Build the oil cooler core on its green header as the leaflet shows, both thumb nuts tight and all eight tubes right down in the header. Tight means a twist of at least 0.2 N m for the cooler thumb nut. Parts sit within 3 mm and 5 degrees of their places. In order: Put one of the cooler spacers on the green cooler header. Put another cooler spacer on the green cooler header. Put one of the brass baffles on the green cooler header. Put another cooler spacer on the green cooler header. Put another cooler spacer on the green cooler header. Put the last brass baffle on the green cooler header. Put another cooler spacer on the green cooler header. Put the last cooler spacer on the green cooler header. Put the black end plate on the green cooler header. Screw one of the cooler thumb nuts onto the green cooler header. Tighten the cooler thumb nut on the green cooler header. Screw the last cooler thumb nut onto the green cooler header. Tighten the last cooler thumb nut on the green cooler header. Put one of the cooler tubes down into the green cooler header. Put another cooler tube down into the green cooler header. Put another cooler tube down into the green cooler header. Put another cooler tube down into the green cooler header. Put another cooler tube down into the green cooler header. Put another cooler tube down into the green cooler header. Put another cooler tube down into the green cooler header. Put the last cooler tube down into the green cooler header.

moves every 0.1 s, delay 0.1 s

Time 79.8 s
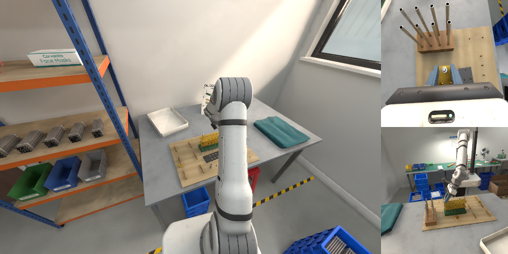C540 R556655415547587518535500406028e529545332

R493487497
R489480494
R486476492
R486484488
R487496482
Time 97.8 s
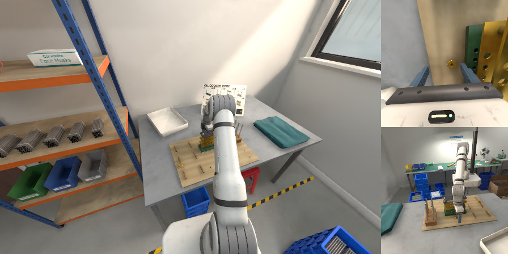C540 R529680430500600500535500406080e529569353

R500516500
R500512500
R500506500
hold
hold
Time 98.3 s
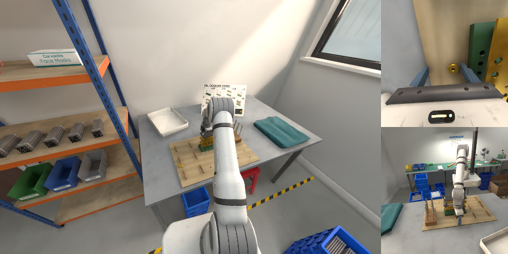C540 R529686429500600500535500406080e529572354

R500500499500500500460
R501500499500500500460
R501500500500500500460
R500500500500500500460
R499500500500500500460
R500500500500500500463
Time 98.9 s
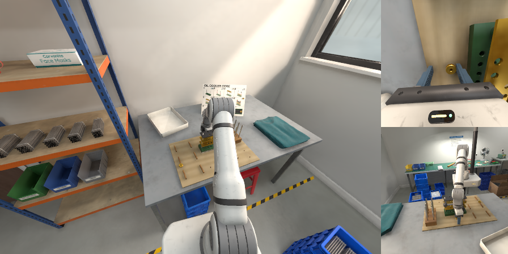C540 R529686429500600500535500406049e529572354

hold
hold
hold
hold
hold
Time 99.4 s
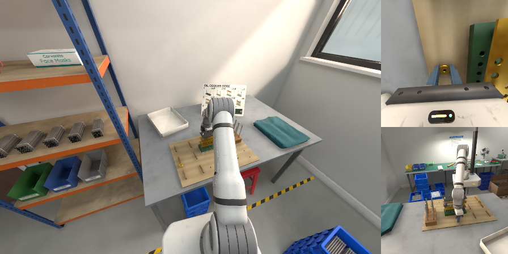C540 R529686429500600500535500406025e529572354

hold
R500493500
R500484500
R500472500
R500462500500499500500
R501454499500494500500
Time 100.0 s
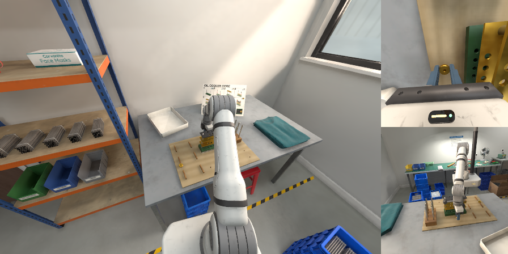C540 R529675430500600500536500407025e529566351

R502449498500488500500
R506448496500484500500
R510450494499481500500
R517455490499479500500
R523463486500479500500
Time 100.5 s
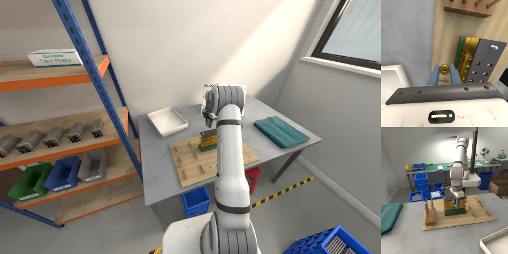C540 R534648427500600500563500422025e531553341

R530475482500480500500
R535485479499482500500
R536494478499484500500
R533499480500487500500
R523504486500491500500
